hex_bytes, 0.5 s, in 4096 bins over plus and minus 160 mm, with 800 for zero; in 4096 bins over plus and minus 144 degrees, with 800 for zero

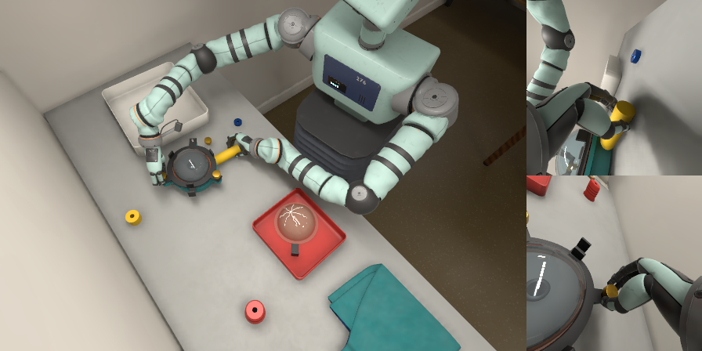R -302 891 486, 1 100 1, -1 1 -100, 20, tips 12 23 104, 18 55 105, 3 56 105. L -94 955 622, -54 84 -1, 56 35 -75, 25, tips 15 -20 104, 19 -58 105, 8 -58 105. Base. Camera 979, 1 88 48, 100 -1 0

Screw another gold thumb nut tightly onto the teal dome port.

7FC815807800802B3CF268098417EB7F77DB7F07FE7ED7F57FF8007FE800800800DEB800800800800800800800800800800800800
